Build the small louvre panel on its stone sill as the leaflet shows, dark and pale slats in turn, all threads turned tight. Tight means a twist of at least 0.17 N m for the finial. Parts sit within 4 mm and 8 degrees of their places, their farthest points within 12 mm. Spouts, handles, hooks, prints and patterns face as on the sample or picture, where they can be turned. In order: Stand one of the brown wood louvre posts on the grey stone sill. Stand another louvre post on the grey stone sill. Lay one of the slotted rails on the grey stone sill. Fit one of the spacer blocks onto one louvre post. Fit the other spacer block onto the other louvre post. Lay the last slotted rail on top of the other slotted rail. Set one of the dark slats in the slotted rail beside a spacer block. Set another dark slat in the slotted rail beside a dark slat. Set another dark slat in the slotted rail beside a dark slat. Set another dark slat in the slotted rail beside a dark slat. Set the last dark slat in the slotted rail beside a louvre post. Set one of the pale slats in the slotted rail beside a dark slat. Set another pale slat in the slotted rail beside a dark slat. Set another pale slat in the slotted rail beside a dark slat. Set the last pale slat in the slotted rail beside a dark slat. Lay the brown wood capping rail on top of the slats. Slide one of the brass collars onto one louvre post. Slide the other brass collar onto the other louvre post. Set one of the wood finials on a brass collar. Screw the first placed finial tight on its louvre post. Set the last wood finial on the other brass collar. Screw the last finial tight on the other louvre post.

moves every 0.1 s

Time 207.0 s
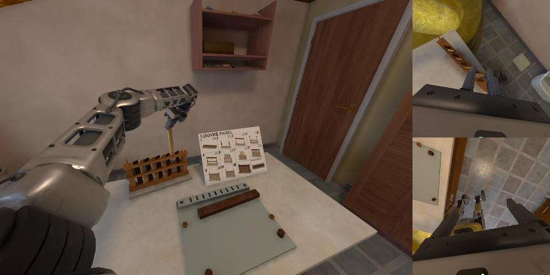C525 R585547247500600500578500437110e614516185 L450564415446579529549501587024e445523335 E539525

L500514499
L500519500
L500523500e500505502
L500523500
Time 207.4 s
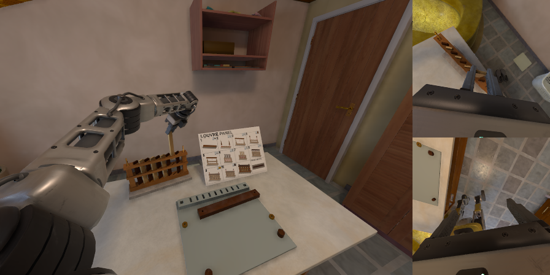C525 R585547247500600500578500437110e614516185 L450572414446579529548501587024e444526336 E539525

L501520500
L500517500
L500514500
L500514500
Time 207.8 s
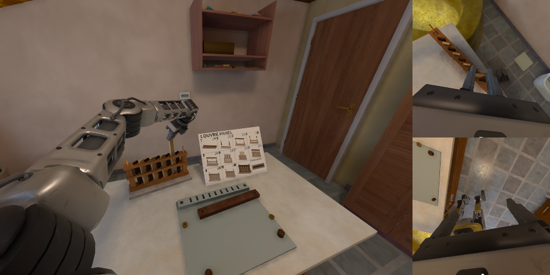C525 R585548247500600500578500437110e614516185 L450579414446579529549501587024e444528336 E539525

L500518500
L500521500
L500523500
L500523500
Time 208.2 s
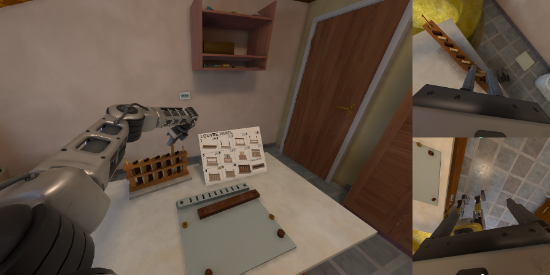C525 R585548247500600500578500437110e614516185 L450588414446579529549501587024e445532337 E539525

L500522500
L500519500
L500515499
L500512499
